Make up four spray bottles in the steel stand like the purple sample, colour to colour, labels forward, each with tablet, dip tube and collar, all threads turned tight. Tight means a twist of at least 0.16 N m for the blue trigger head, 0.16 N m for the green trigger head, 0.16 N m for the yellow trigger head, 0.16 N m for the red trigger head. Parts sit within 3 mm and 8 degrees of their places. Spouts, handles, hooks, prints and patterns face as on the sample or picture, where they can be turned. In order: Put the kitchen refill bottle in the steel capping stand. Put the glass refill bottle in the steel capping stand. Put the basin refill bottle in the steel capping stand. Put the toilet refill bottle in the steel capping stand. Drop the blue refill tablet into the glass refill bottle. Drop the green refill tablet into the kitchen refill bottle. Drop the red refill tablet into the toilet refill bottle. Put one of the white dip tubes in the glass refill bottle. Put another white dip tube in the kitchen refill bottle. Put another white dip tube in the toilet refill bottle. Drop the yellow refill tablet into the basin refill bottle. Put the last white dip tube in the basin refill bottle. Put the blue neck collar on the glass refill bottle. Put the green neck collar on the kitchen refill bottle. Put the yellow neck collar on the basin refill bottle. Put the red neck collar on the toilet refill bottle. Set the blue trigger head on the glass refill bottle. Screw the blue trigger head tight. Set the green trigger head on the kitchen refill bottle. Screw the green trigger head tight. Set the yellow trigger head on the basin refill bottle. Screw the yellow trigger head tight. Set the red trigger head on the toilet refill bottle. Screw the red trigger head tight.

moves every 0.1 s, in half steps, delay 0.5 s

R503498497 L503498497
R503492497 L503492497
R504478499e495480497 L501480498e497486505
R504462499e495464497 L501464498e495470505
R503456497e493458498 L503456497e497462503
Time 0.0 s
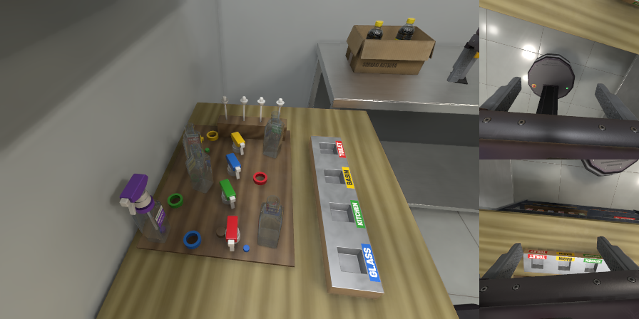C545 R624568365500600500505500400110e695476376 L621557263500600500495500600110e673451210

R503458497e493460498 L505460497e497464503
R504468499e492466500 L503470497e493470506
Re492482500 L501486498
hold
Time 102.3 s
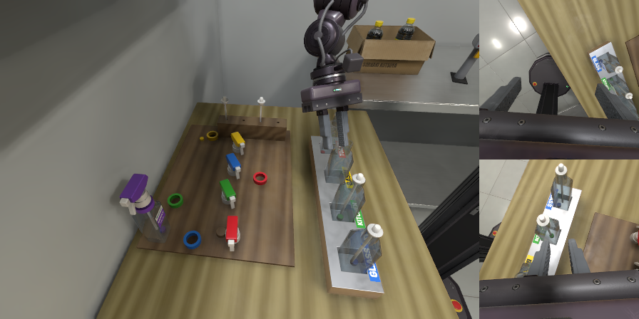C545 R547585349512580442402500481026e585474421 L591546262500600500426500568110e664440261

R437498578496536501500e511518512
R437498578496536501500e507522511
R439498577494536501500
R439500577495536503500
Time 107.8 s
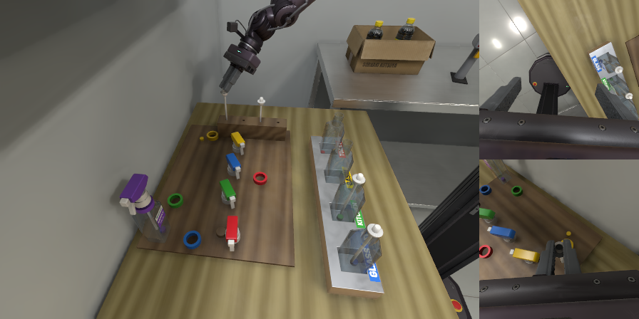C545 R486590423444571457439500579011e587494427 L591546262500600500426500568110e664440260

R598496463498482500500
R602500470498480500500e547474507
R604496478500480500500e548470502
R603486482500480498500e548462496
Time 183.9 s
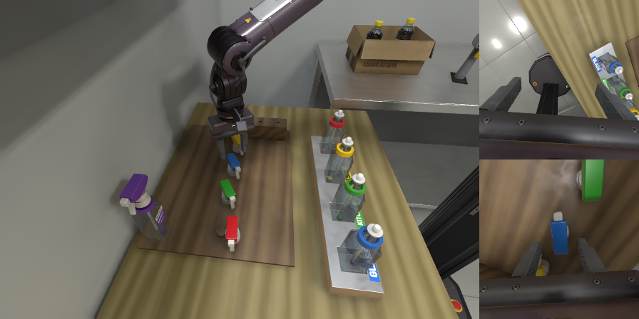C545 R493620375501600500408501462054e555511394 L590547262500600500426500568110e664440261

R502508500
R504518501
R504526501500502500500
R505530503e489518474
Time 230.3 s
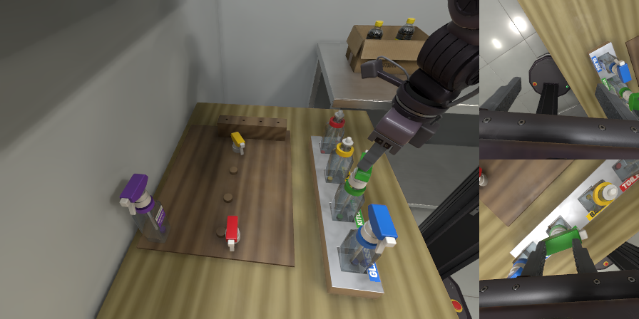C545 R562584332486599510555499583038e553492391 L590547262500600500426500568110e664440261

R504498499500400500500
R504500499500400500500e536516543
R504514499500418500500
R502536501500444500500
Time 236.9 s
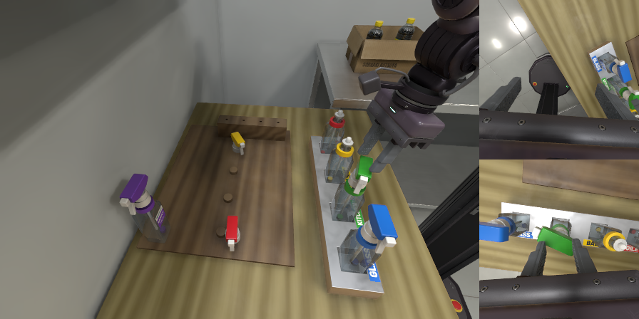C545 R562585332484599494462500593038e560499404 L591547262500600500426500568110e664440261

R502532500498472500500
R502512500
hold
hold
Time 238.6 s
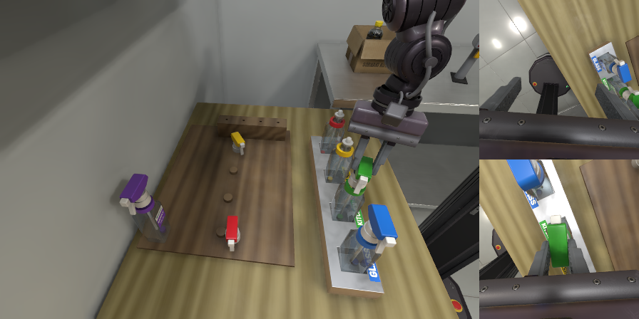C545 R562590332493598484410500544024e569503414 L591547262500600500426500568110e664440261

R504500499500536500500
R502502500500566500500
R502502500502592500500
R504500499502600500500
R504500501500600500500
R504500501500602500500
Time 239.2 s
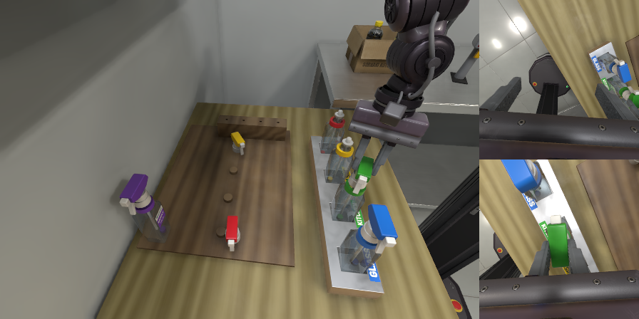C545 R562590332490598485417500555024e568503413 L591547262500600500426500568110e664440261

R504500501500604500500
R504500501500604500500
R504500501500604500500
R504500501500604500500
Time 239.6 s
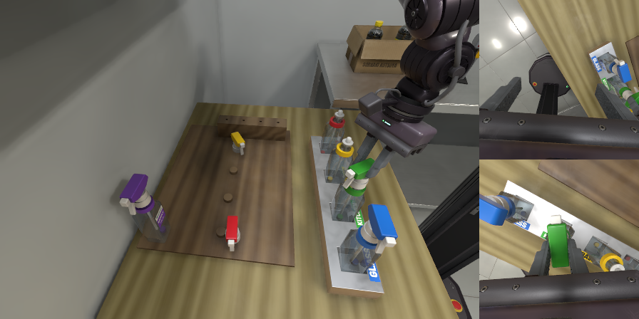C545 R562591332483598496475500597024e559499403 L590547262500600500426500568110e663440261

R504500501500604498500e488494470 Le496506499
R504500501500604498500
R504500501500604500500
R504500501500604500500e500490498
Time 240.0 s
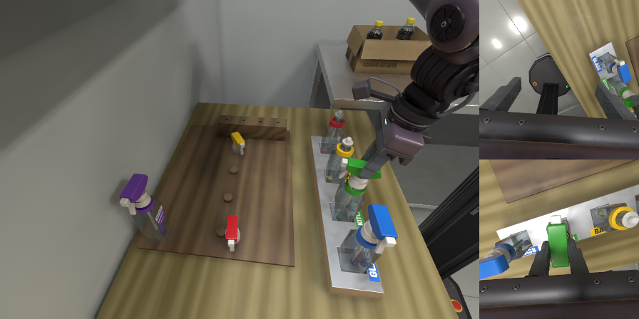C545 R562591332485598509552500585024e552498391 L591547262500600500426500568110e664440261

R504498501500602500500
R504498501500586500500
R504498501500562500500
R504498501500534500500
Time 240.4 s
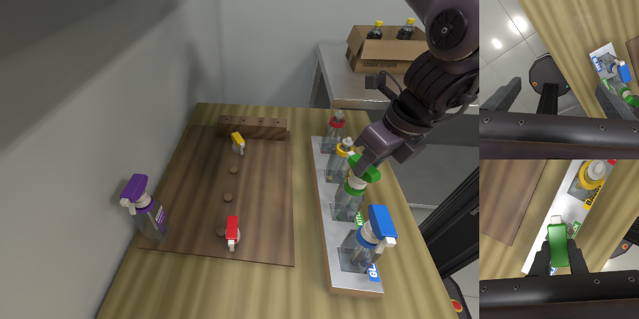C545 R562591332496598517598500522024e551497386 L591547262500600500426500568110e664440261

R504498499500512500500
hold
hold
R502498501500500498514
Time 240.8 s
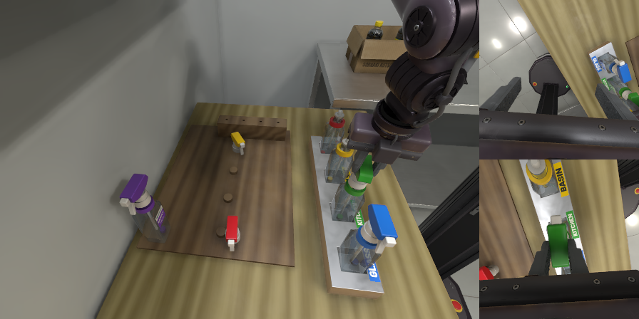C545 R562591332507598516591500459024e552497389 L590547262500600500426500568110e664440261

hold
hold
hold
R504498499
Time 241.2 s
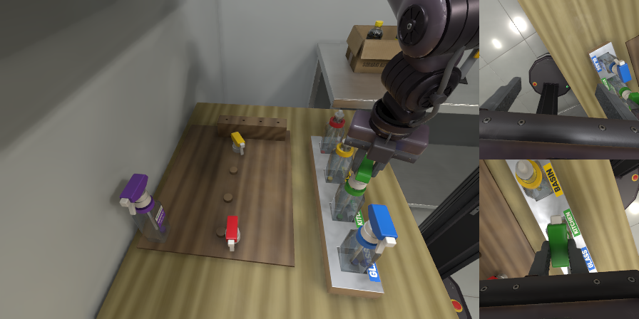C545 R562591332508598516589500454024e552497389 L591547262500600500426500568110e664440261

hold
hold
hold
hold
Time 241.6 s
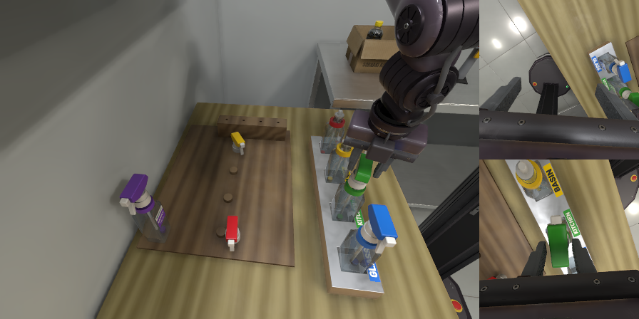C545 R562591332509598515589499454038e552497389 L591547262500600500426500568110e664440261

R502476501500484502500
R504456501500462502500e499472494
R504468499500432500500e496468483
R504488499500408500500e494480485
R504498501500398500500e497490488
R502500501500396500500
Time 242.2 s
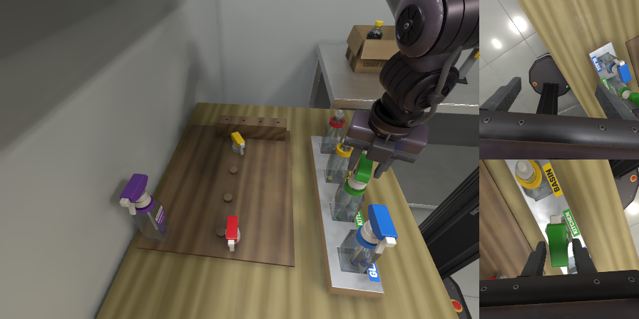C545 R562590332508598516590499455038e552497389 L590547262500600500426500568110e664440261

R502498501500394500500
R502498501500394500500
R502498501500396500500e511506528
R504498501500396500500
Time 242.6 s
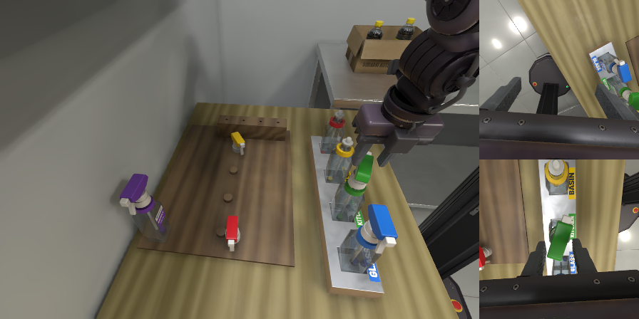C545 R562585332498599517599500511038e551492387 L591546262500600500426500568110e664440261

R504498499500394500500
R502500500500394500500
R502498500498396500500
R504498499498398500500
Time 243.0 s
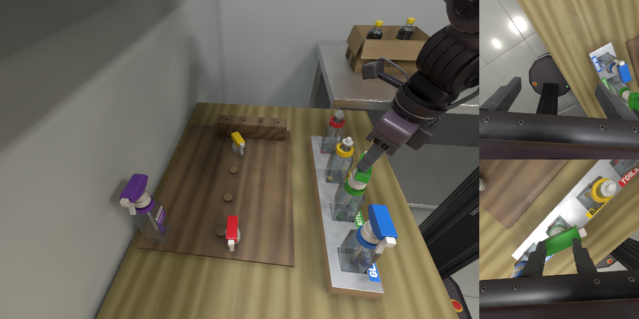C545 R562585332487599510560500580038e553493391 L590547262500600500426500568110e664440261

R504498499500400502500
R504500501500400502500
R502518500500420500500
R502538500500448500500
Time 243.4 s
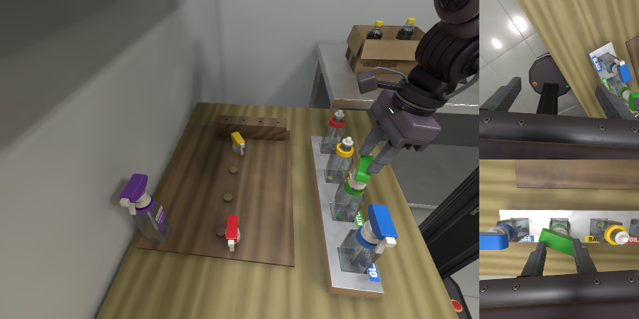C545 R562585332484599497483500599038e561499404 L591547262500600500426500568110e664440261

R502530500500472500500
R502510500
hold
hold
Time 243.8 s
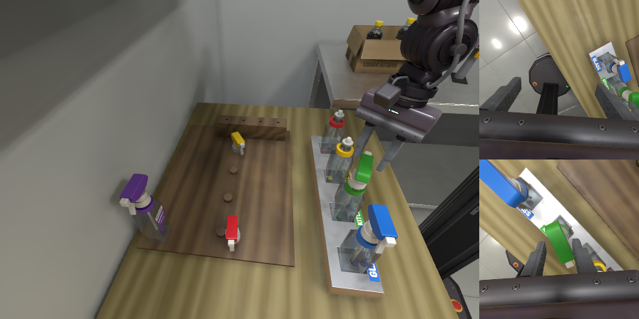C545 R562586332489598486421500561038e568503413 L591547262500600500426500568110e664440260

hold
R504498501
hold
R504500501
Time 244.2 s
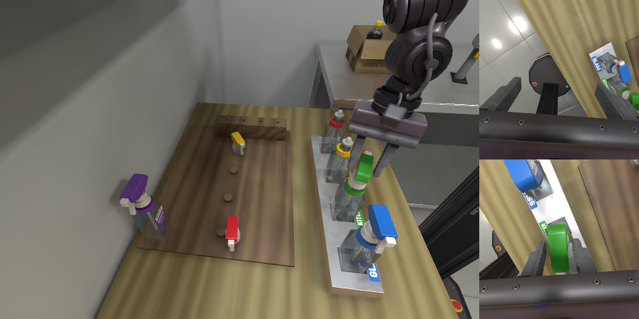C545 R561591332492599485411500546038e568503413 L590547262501600500426500568110e664440261

hold
R504498501
hold
hold
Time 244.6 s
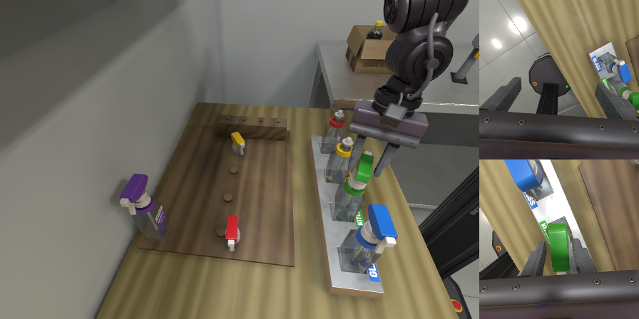C545 R562591332492599485411500546038e568503413 L591547262500600500426500568110e664440261

R504498499500500500462
hold
hold
hold
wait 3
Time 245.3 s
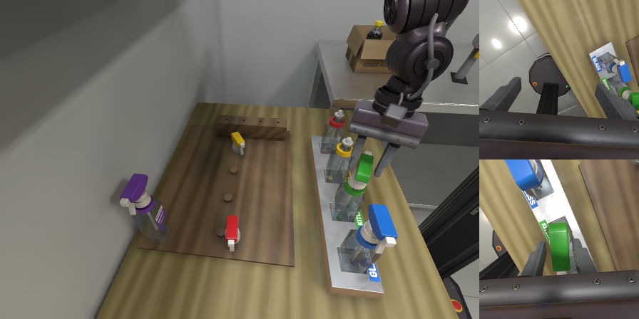C545 R562591332492599485411500546038e568503413 L591547262500600500426500568110e664440261

hold
R502500501500516502500
R502500501500536502500
R502500501500564500500
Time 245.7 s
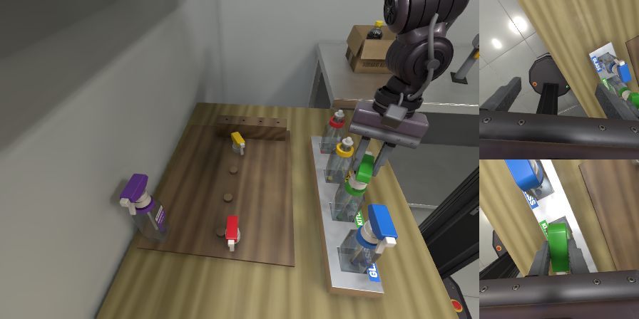C545 R562591332492599485411500546024e568503413 L591547262500600500426500568110e664440261

R502500501500590500500
R504500501500600500500
R504500499502602500500
R502500500502604500500
R502500501500606500500
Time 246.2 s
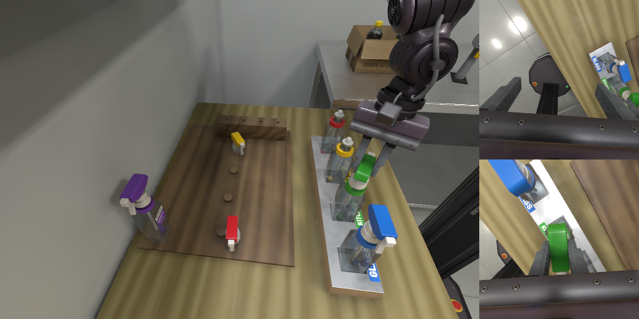C545 R562591332488598487428500569024e566502411 L591547262500600500426500568110e664440261

R505500503500608500500
R505500503500608500500e476486444
R504498501502606500500
R504498501502606500500
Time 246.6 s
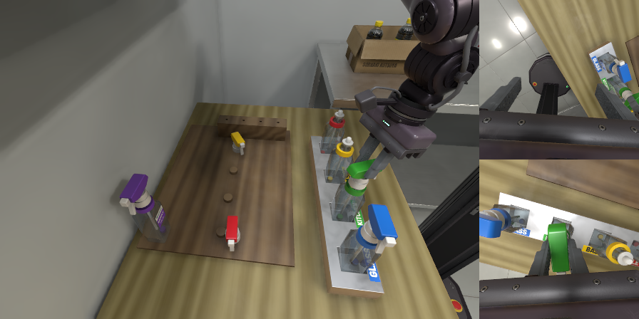C545 R562591332483599499497500600024e557499399 L590547262500600500426500568110e664440261

R504498501500608500500
R504498501500606500500
R504498501500588500500
R504498501500566500500
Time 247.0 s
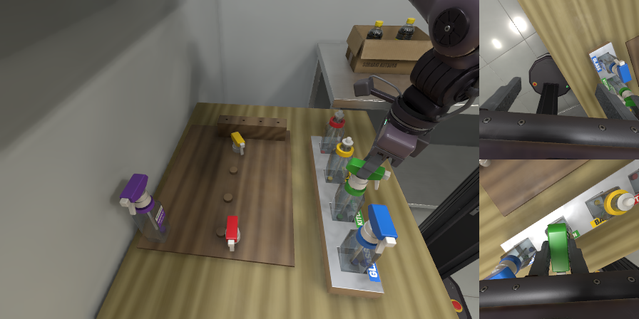C545 R562591332488599512571500570024e552497388 L591547262500600500426500568110e664440261

R504498501500540498500
hold
hold
R504498501502502500518
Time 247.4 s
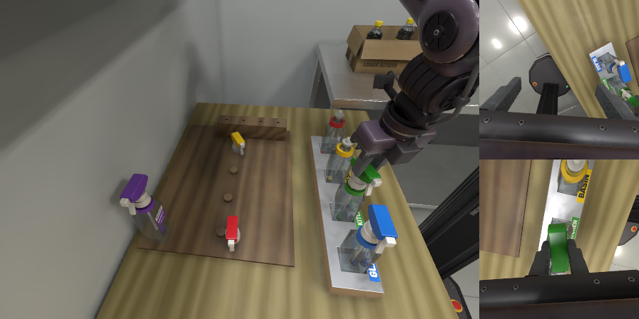C545 R562591332499599517600500502024e551498387 L590547262500600500426500568110e664440261

hold
hold
hold
hold
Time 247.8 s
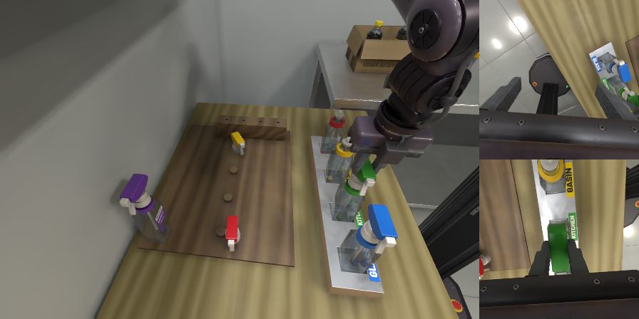C545 R562591332503599517599500485024e551498388 L590547262500600500426500568110e664440261

hold
hold
hold
hold
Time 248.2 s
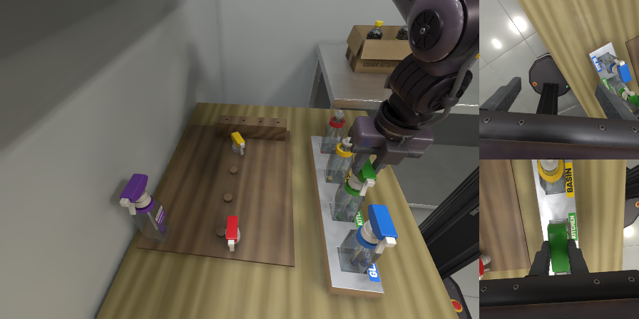C545 R562591332503598517599500484042e551498388 L591547262500600500426500568110e664440261

R504484499e500488498
R502466500e500472502
R495446497e502454501
R485434491500498500500e504442493
R460436481498494500500e505442488
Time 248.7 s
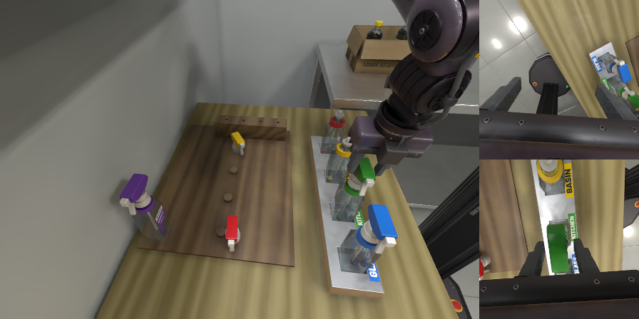C545 R562591332503598517599500484042e551498387 L590547262500600500426500568110e664440261

R432444476498492500500e503452489
R411464481496488501500e501474489
R402488494496486501500e499488490
R404508514496486501500
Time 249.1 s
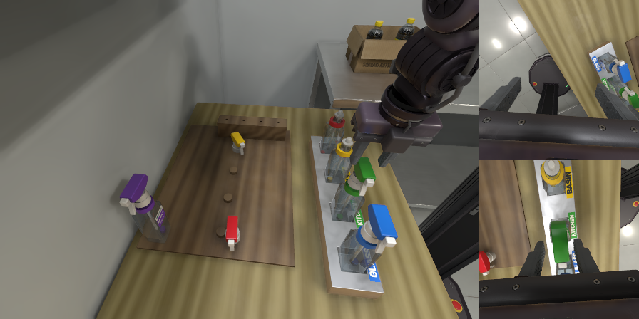C545 R559579331503599517599500485042e552489387 L591547262500600500426500568110e664440261

R408518529494486501500
R417530548494486501500
R426536560496484501500
R437540568496484501500e508540533
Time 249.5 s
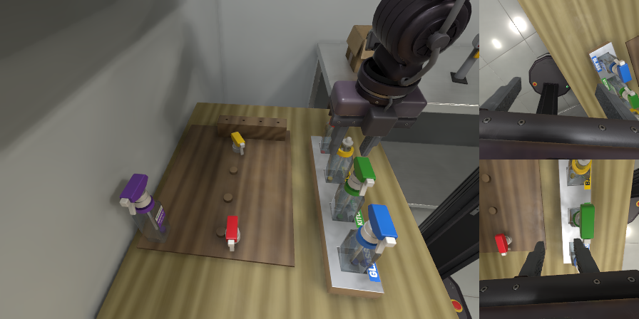C545 R541573327502599515600499493042e553482386 L591547262500600500426500568110e664440261

R444542572494486501500e512550538
R452544580496486501500e514548540
R457542583496486501500
R464542585496486501500
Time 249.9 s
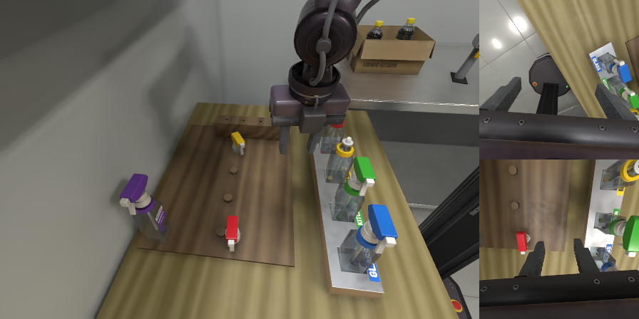C545 R522579337501599511600499504042e554487391 L590547262500600500426500568110e664440261

R468542586496486501500
R473544587496486501500
R475544589496484501500
R479542588496484501500
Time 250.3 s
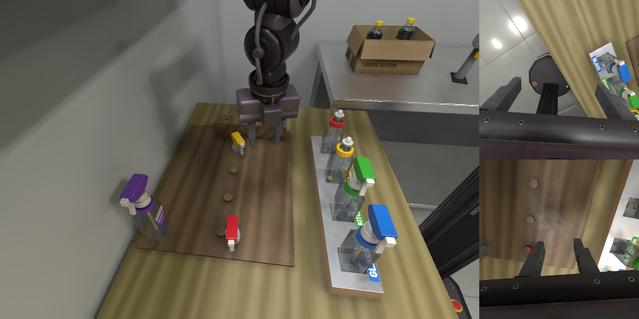C545 R508591357500600507599499517042e558497400 L590547262500600500426500568110e664440261

R481544587496486499500
R483546589496488499500
R487548586496490501500
R491546570498492500500e487512481
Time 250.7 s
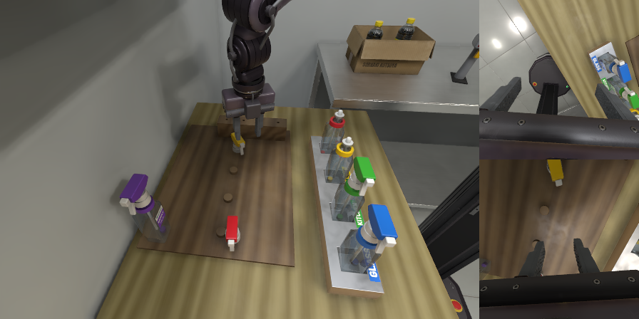C545 R502600374500600504596499527042e561501406 L591547262500600500426500568110e664440260

R496542550e484520477 Le497508505
R499534527
R505530513
R504514501
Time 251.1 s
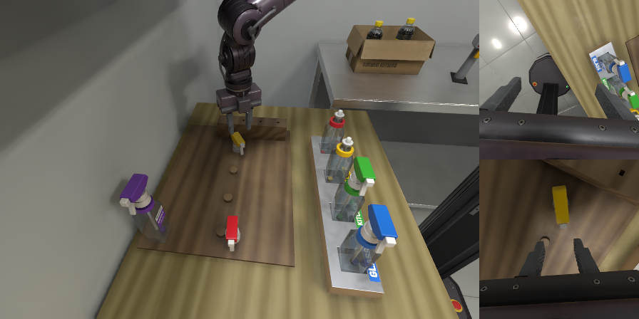C545 R498611394501600501593499536042e561502405 L590547262500600500426500568110e664440260

hold
hold
hold
hold
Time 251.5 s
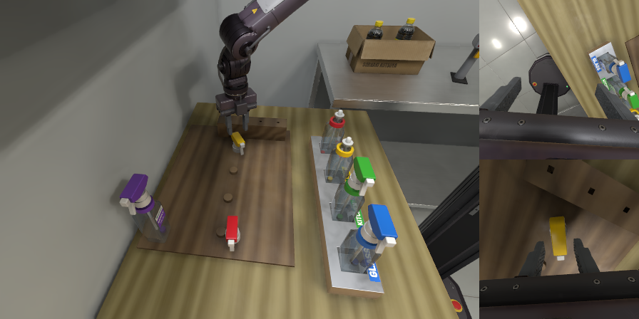C545 R497620401501600500593499538042e559505402 L590547262500600500426500568110e664441261

hold
R502496501
hold
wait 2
R504506499
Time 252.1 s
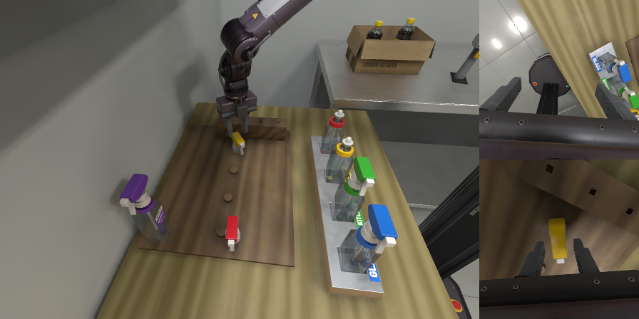C545 R497620401501600500593499537042e559505402 L591547262500600500426500568110e664441261

R503518497
R503528497
R503532497
R504528499e495524481
R506520500e499522488
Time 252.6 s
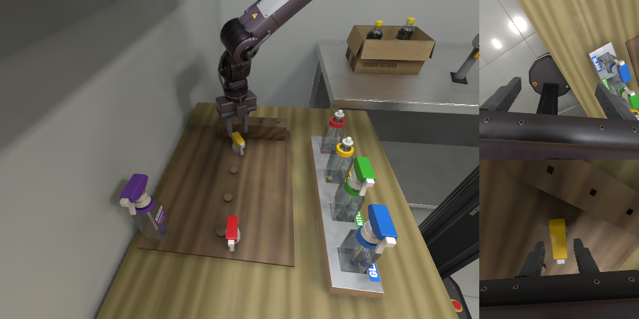C545 R497620401501600500593499537042e558505401 L591547262500600500426500568110e664441261

R507508502
R504500499
hold
hold
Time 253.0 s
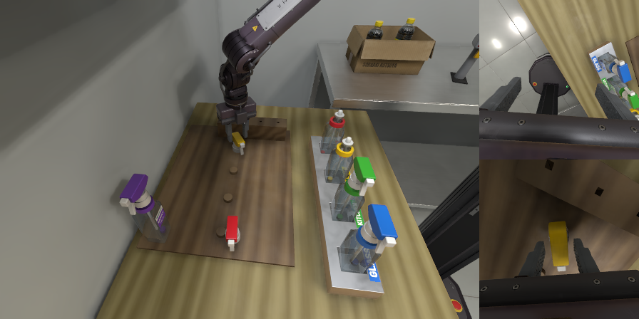C545 R497627401501600500593499537042e556509397 L590547262500600500426500568110e664441261

R502496501498500500460
R502496501499500502460
R502496501500500502460
hold
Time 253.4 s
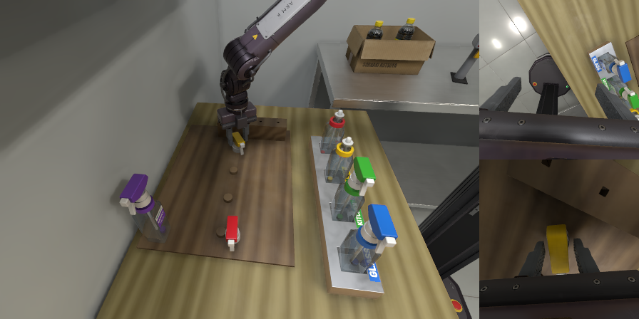C545 R497630401501600500593499537042e556510397 L591547262500600500426500568110e664441261

R504498499500500500471
hold
hold
hold
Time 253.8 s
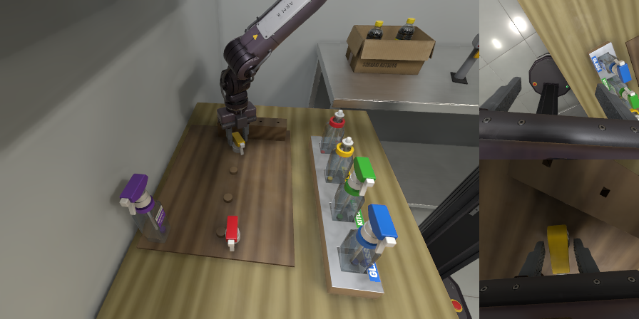C545 R497629401500600500593500537036e557510397 L590547262500600500426500568110e664441261

hold
hold
R504484499
R508468498
R521456501
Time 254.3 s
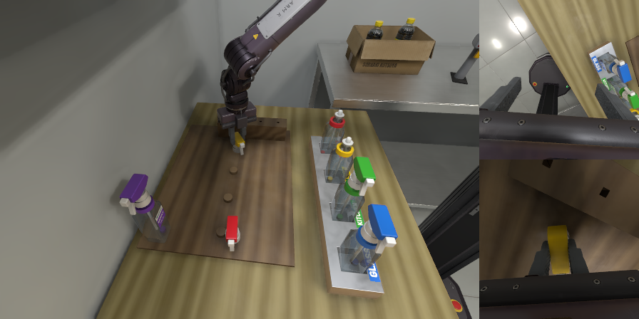C545 R497629401500600500593500537024e556510397 L591547262500600500426500568110e664441261

R540448502500502500500
R563440505500508500500
R580434505500514500500
R587434503500518498500
R589438500500520498500
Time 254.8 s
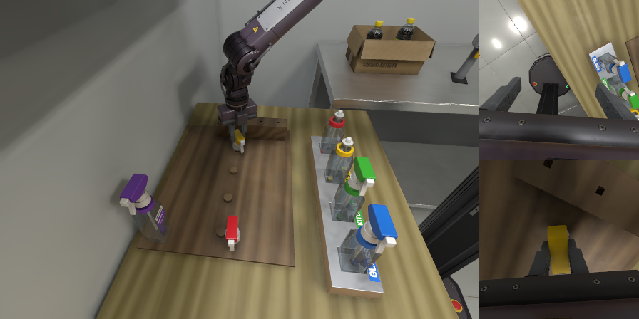C545 R498624401500600500593500537024e559506402 L590547262501600500426500568110e664441261

R588440498500520498500
R588440496500520498500e582492547
R589442492500520500500
R591444485500520498500e573478529
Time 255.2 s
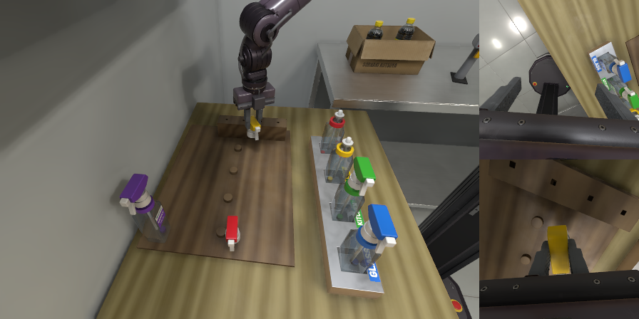C545 R514610402500600500596500528024e575500419 L591546262500600500426500568110e664441261

R589446477500522498500e560464518
R586450464498522499500e549452508
R577458446498520499500e526446498
R567464430500520498500e505464495
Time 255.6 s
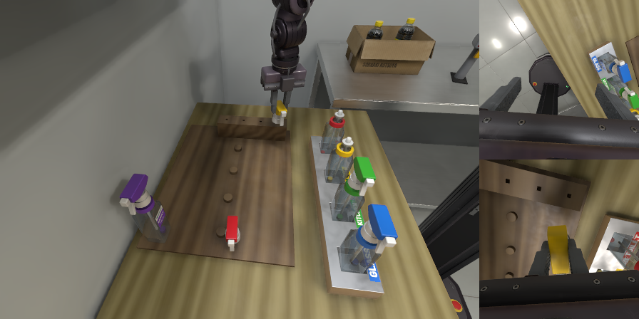C545 R533597401499600501599501513024e595497430 L590547262501600500426500568110e664441261

R555474416500520498500e479476491
R544484406500520500500e456492488
R540490403500518500500e439510487
R537494410498514500500e430506474
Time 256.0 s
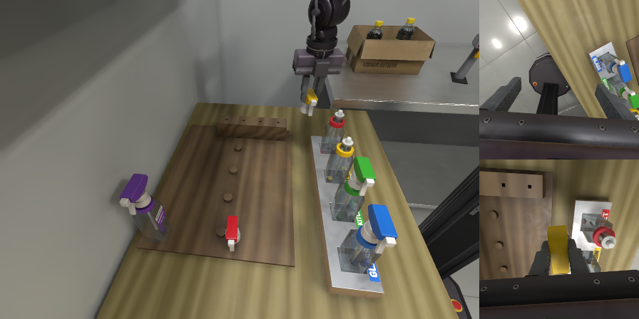C545 R551586393499600500600501497024e607487432 L591547262500600500426500568110e664441261

R530504431498508499500e436504475
R524514455
R513520478
R507522496
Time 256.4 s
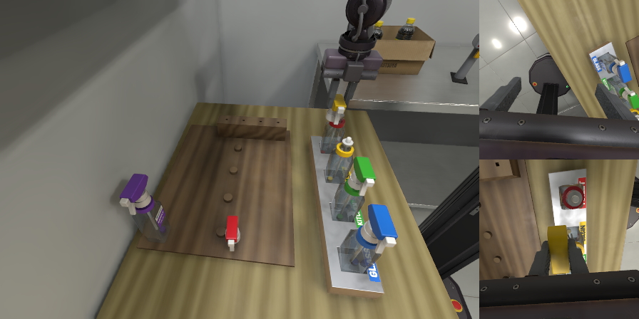C545 R561582373500600501598501482024e598486430 L590547262500600500426500568110e664441261

R502514501
R502504501
hold
hold
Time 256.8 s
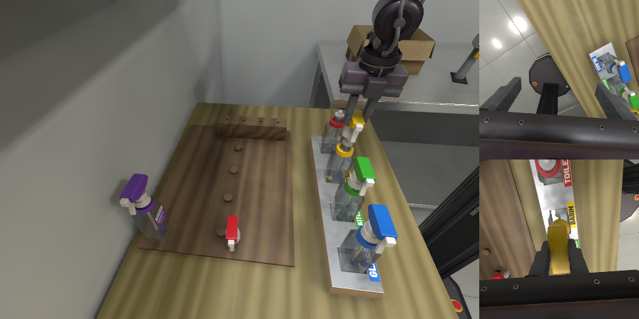C545 R566585362500600500598500479024e588487426 L591547262500600500426500568110e664441261

R502500500500502500500
R502502500500504500500
R502506500500504502500
R502510501
R504514501500500500500
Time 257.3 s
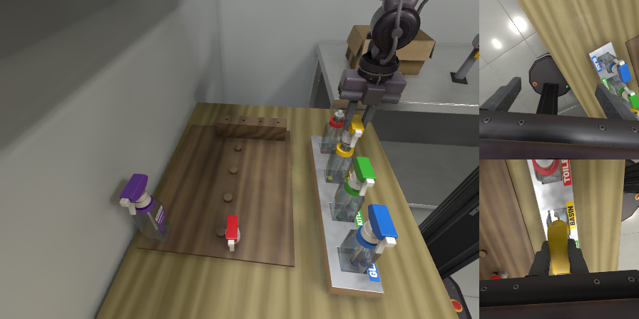C545 R566587362500600500598500479024e587487426 L591547262500600500426500568110e664441261

R504514499
R504516501
R502518501
hold
